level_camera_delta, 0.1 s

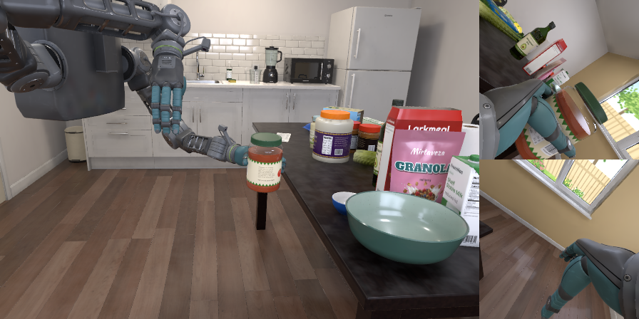R -132 136 682, 1 100 0, 9 -1 -100, 96, tips 15 -12 123, 21 106 124, 4 106 125, -13 107 122. L 79 287 898, 18 -1 -98, -98 -1 -18, 93, tips 14 9 124, 20 -100 126, 3 -99 126, -13 -99 121. Base. Camera 423, 1 30 95, 100 -2 0

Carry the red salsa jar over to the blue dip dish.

R501501499t500500500r500500500 L459498459499508500485t505450501i500525503m502519499r502510501 B500500500
